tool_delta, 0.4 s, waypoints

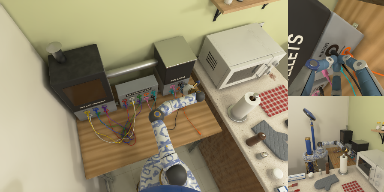R 283 1200 761, -26 65 71, 21 76 -62, 1, tips 0 -5 146, 7 7 148, -8 7 148. Base. Camera 1335, -1 87 49, 100 1 0

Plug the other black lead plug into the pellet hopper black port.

R498502497501500500513t500488500i508501498m493502498 B501500501
